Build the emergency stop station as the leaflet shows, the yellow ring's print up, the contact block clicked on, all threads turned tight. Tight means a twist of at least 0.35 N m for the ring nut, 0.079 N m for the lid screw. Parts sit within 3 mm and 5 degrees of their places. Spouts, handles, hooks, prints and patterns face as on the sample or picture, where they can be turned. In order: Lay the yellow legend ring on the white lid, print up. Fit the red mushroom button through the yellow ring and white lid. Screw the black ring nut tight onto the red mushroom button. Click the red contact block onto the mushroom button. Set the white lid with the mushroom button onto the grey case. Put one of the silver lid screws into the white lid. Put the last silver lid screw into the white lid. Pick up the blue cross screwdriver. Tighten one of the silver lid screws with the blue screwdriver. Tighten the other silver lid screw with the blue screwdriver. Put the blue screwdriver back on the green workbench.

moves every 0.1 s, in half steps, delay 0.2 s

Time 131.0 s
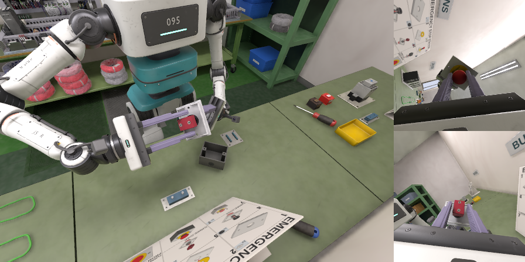C549 R498583331591496540533567433046e371577340 L502591341459446426535416541040e533628466

R450502478 L500500500502500500500
R460506480500500502500 L500504500509506492500
R476510490499500506500 L500506500518512485500
R491514493497502509500 L502510500523516482500
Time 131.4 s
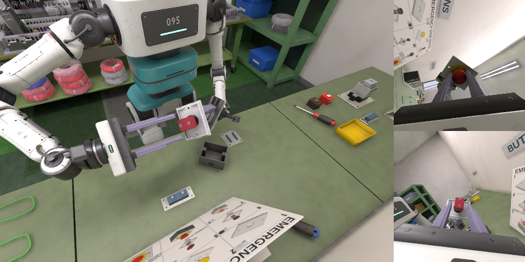C549 R488584326591496540532567433046e366572342 L502591341457450425534414538040e537627466

R497516496498502511500 L502512502523518480500
R500516498500500510500 L502512502523518478500
R502516500498500511500 L504512501522516476500
R504516499498500511500 L504514501520514474500
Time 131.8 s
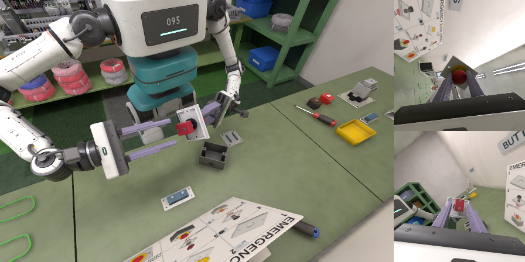C549 R487587325592503539527569432046e365570342 L502594341441471424524404518040e560617465

R502514500498500511500 L505514503520514472500
R502516500498502511500 L507514503520514470500
R504516499496502511500 L507514503518512471500
R504514501496500511500 L507514503518512471500
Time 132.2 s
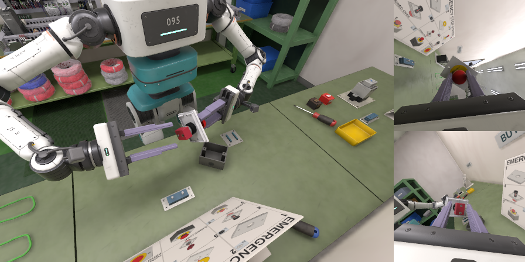C549 R488590325591512539521569431046e366569342 L503597341430497429504400501040e581597458

R504514501498500511500 L509512503517512469500
R504514501498502511500 L509512503515512469500
R502514502496502511500 L509512503515510469500
R502516502496500513500 L509514505515510467500
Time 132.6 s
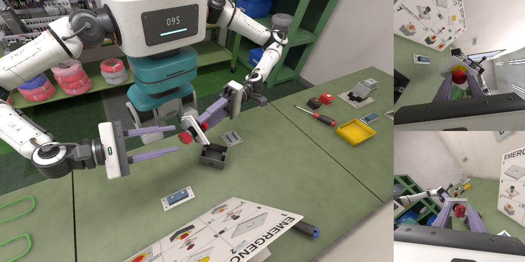C549 R489593325590520538515569429046e366568341 L505601342426522436480403489040e591575450

R504514501496500513500 L509512505515510467500
R504514501496500511500 L511512504513510468500
R504516501496500511500 L513512504513510468500
R504516501496502513500 L513514504515510467500
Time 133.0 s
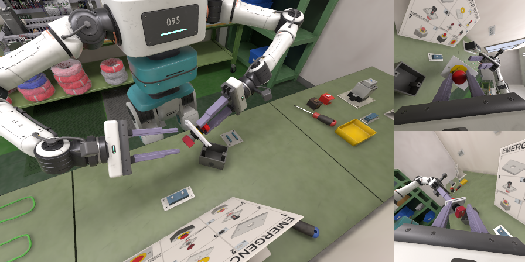C549 R490597326588529537508568427046e367568340 L507604343430547446456412480040e592553442

R504514501496502511500 L513514504515510467500
R503514504496500511500 L513514504515508469500
R503514504496500511500 L515514504515506469500
R504516501494502513500 L517514505515506467500
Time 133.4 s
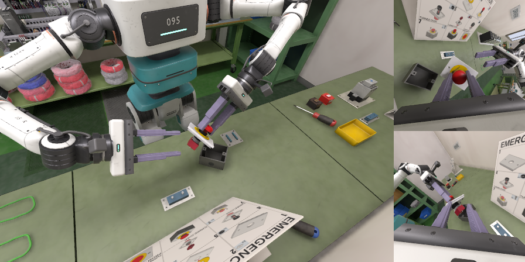C549 R490600326586538535502566425046e368567339 L510608344441569457435428475040e588536433

R504516501494502513500 L515514506517508467500
R505516503496500511500 L515514506517506469500
R505516503494500511500 L515516506517504469500
R505518503494502513500 L517516505517502469500
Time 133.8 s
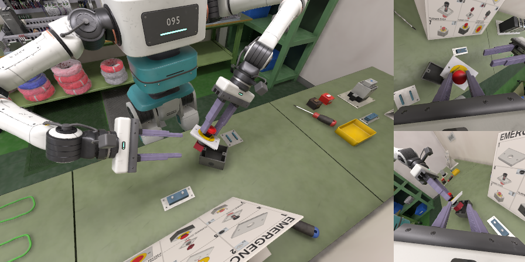C549 R491603327582547533496563422046e369567338 L514611345459586470418451471040e579524424

R507516503494502513500 L519518507520500470500
R507518505494500511500 L519520507520498472500
R507518505494500511500 L517520507520494474500
R505516503493502509500 L515520506517492477500e445484462
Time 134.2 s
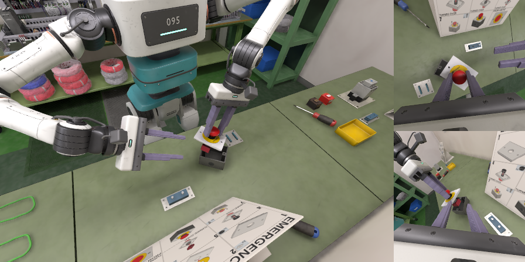C549 R493607327578555530489558419046e371568336 L518615347480597483410475465040e568518415

R505514503495502507500 L515520504515490481500
R503512504495502507500 L513522504512490486500
R502508502497500507500 L509522505510492488500
R502506502499500504500 L505520503509494490500
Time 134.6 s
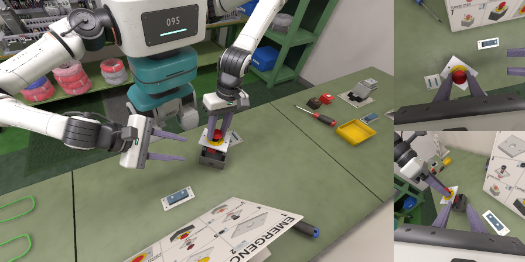C549 R494611328574561527485554417046e373568335 L521620348495600494410493457040e558516408

R500504502498500502500 L502516502507498495500
hold
R500500500 L500502502500500500500
hold
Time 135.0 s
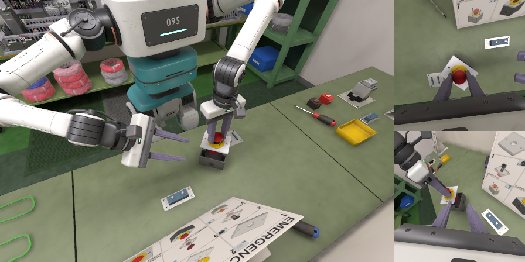C549 R494612329573563526484553417046e373569335 L522624348500600500411500455040e555518405

L500498500
hold
hold
L500512498
L500526498
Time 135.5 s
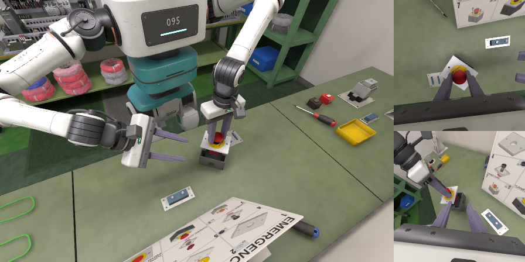C549 R494612328573563526484553417046e374569335 L522624349500600499411499455040e555518405

L498536500
L498540500498500498500
L500540500
L500538502e504528489
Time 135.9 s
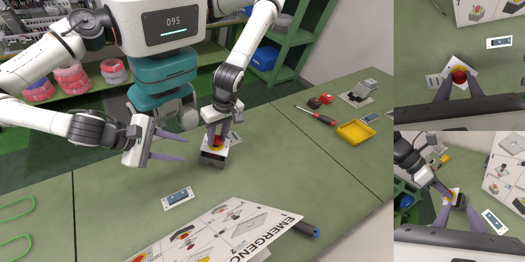C549 R494612328573563526484553417046e374569335 L522630348500600499411499455040e554522402

L500528500e511530492
L500518500e510522496
L500508500
hold
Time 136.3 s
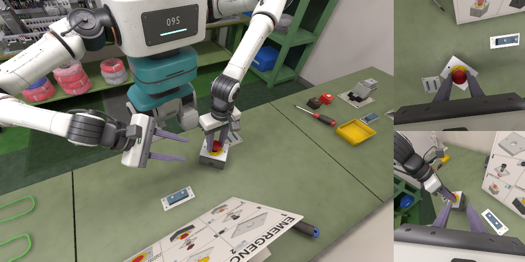C549 R494611328573563526484553417046e374568335 L522637348500600499411500455040e555527401

hold
L500500500500500500517
hold
hold
hold
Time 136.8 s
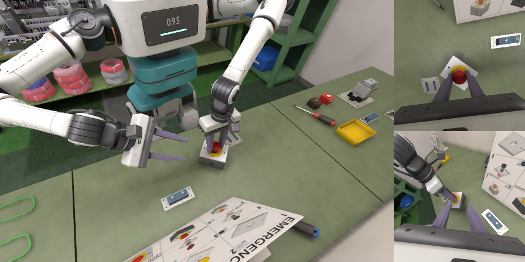C549 R494612328573563526484553417046e374569335 L522638348500600499411500455040e556528401

hold
hold
L500492500
L500478500
R500500500498500502500 L502462502
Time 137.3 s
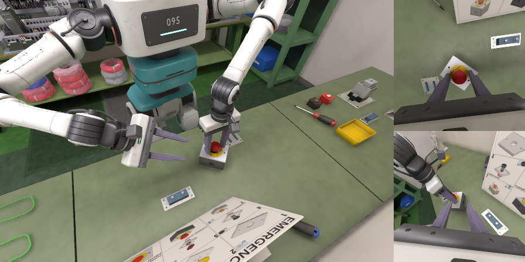C549 R494612328573563526484553417046e374569335 L522638348500600499411500455057e556527401

R500502498499500504500 L505446503
R501512492496500511479 L518440511496502501500
R501528482493502521500 L541444528490504502500
R502538475490502528500 L559452539488508500500
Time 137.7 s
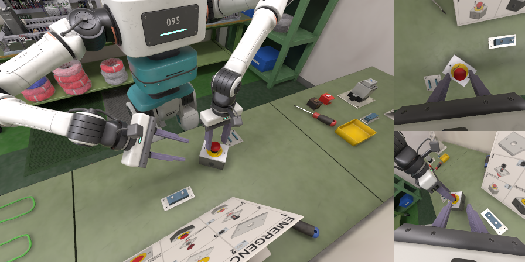C549 R494612328571565525482552416046e375569334 L522628349500600498411499455057e558521406

R499540472487500532500 L565460538486510500500
R497540472485498535500e560498468 L562466534486510500500
R496538472486498537500e562496470 L558468533486510498500e560494581
R496536474486498537500 L558466531486510498500e558504584
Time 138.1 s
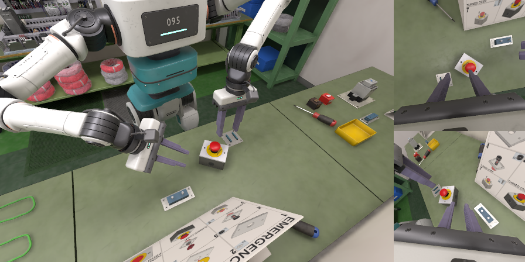C549 R494620323555581520472540413025e386570328 L535618356499599487408494461057e570512422

R496538474485498535500 L557466529486510498500e555514588
R496540474487498534500 L559464527486510498500e551520591
R496540474487498534500 L559464527486510498500e543522592
R496538476487498531500 L557462525488510498500e539532589
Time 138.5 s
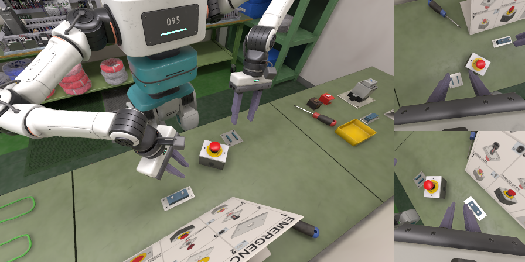C549 R493629317531594511466522409025e400571322 L548611363499597476405491469057e583515442

R496538478488496526500 L553462524489510496500e529534580
R497538480491496522500 L548466521491508497500e517522570
R499536484493498517500 L541468518491506497500
R500534488494498513500 L531476513494504499500
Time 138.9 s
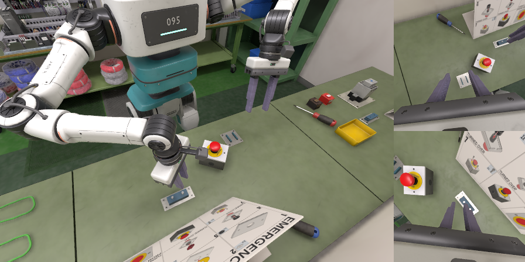C549 R492637312509599504465507407025e413571320 L560602369498594466403490477057e589521460

R499528492495498509500 L519484507498502498500
R497520496 L510492500498502498500
R500508498500500502500
hold
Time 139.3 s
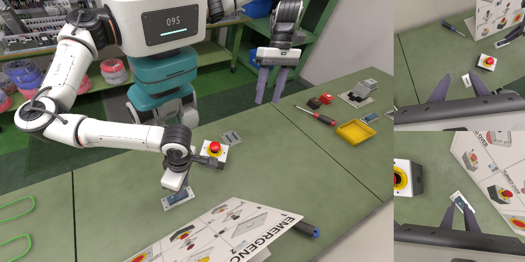C549 R492644310500600500466500406025e417573321 L566598371498593462402490481057e590523467

hold
R500500500 L500500500
R500508500
R500520502
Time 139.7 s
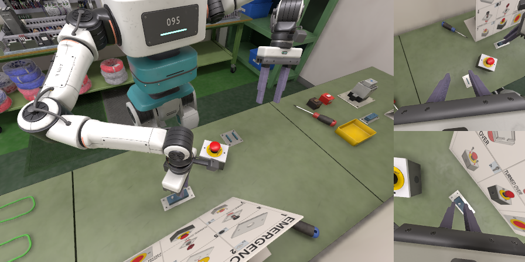C549 R492644309500600500466500406025e418573321 L566598371498592462402490481057e590523467

R500526502
R500524500
R500516500
hold
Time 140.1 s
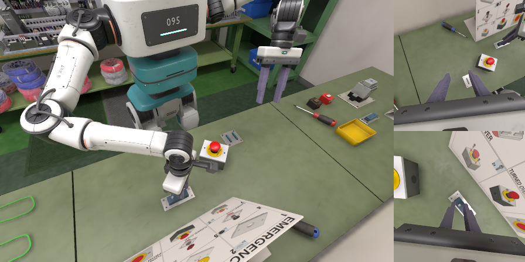C549 R492649310500600500466500406025e418575321 L566598371498592462402490481057e590523467

R500502500
R500500500498500500475
hold
hold
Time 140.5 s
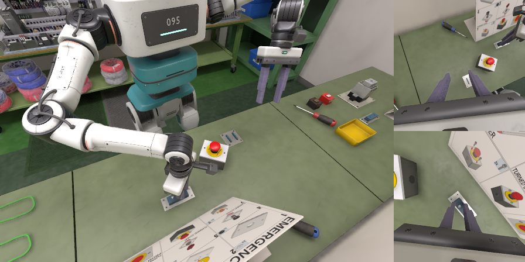C549 R492650310500600500466500406025e418575321 L566598371498592462402490481057e590523467

hold
hold
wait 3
R500486500
R500470500
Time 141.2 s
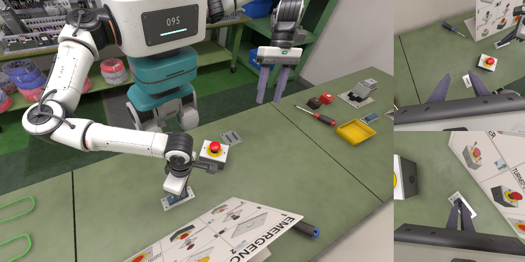C549 R492650310500600500466500406008e418575321 L566598371498592462402490481057e590523467

R503454504
R506446513
R519450540
R534464570502498500500
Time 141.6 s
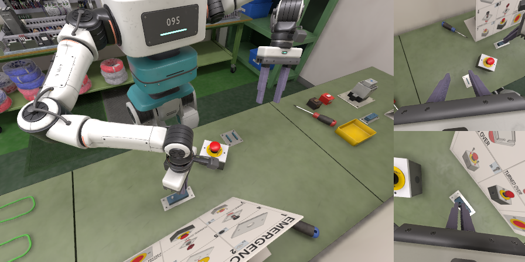C549 R493641311500600499466499406008e418572320 L566598371498592462402490481057e590523467

R542474586500496500500
R543482592
R541486591500498502500
R540486587502496500500
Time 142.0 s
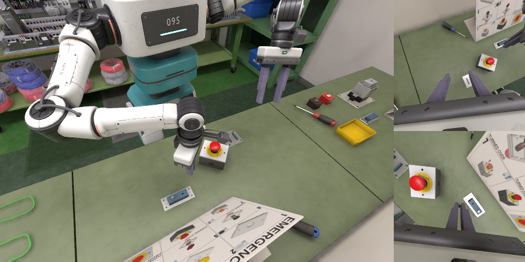C549 R501634328500600499467499406008e426571321 L566598371498592462402490481057e590523467

R537488577
R531492568500498500500
R525500555
R521510543
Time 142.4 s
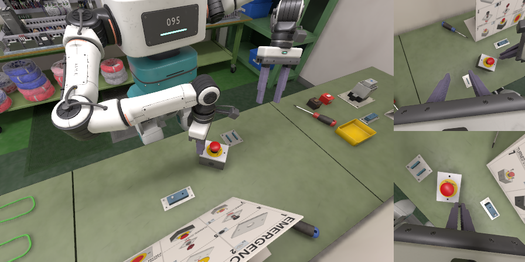C549 R509632345500600499469499405008e438572323 L566598371498593462402490481057e590523467

R512518526502498500500
R506520511
hold
R500504500
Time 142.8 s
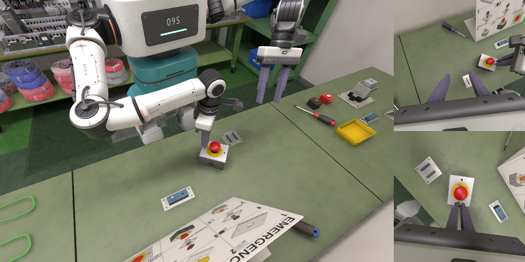C549 R512635352500600500470500405008e443574325 L566598371498592462402490481057e590523467

hold
hold
R500506500
R500512500
R502514500
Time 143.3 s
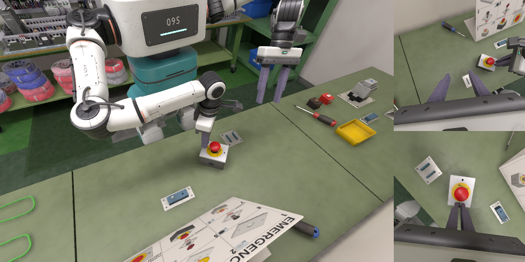C549 R512636352500600500470500405008e442575325 L566598371498592462402490481057e590523467

R502510500
R500506500
hold
hold
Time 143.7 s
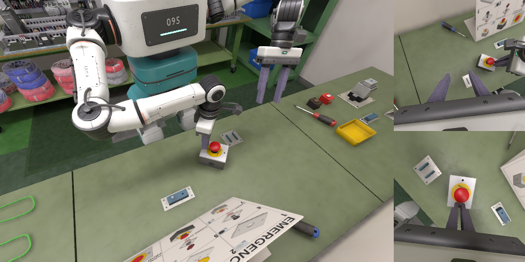C549 R512638352500600500470500405008e442576325 L566598371498592462402490481057e590523467

hold
R500502500
R500506500
hold
R500502498
hold
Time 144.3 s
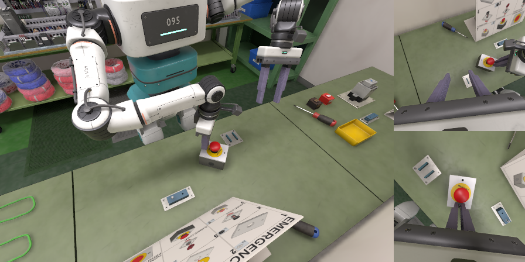C549 R512639351500600500470500405008e442576325 L566598371498592462402490481057e590523467

R502502500
hold
R503502504
R501502504
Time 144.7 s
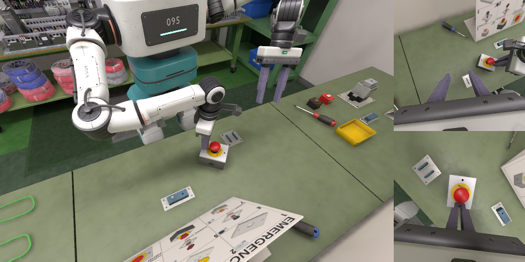C549 R512639351499600500470500405008e442576325 L566598371498592462402490481057e590523467

R498504502
R496502499
R496502499
R498502498
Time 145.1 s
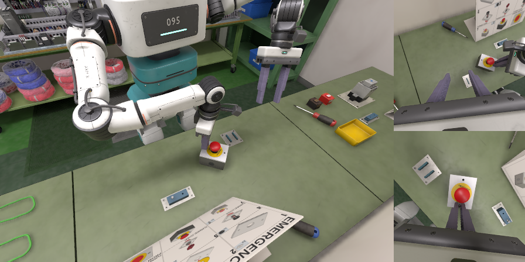C549 R512639352500600500470500405008e442576325 L566598371498592462402490481057e590523467

R501502496
R502500498
R502500502
hold
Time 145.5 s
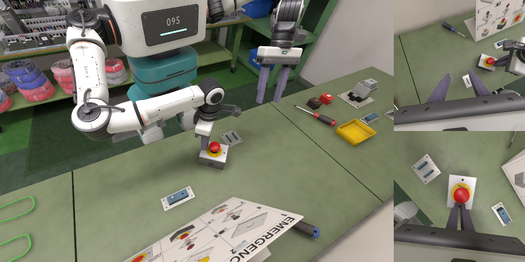C549 R512640351499600500470500405008e442577325 L566598371498592462402490481057e590523467

hold
hold
hold
R500502500498500500510
